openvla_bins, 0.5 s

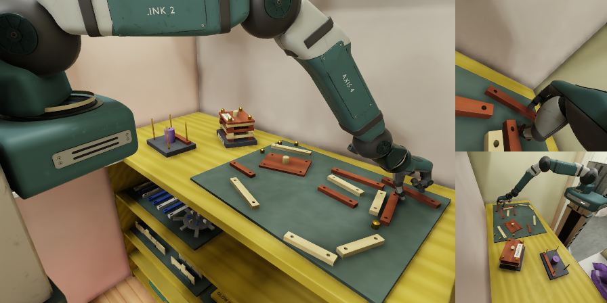R 473 104 687, 30 84 46, 93 -36 5, 23, tips 15 21 125, 16 73 125, 6 43 74. Base. Camera 424, -1 -91 -42

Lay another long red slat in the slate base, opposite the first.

109 116 105 156 148 148 61 128 128 128 128 128 128 128 128 128 128 128 128
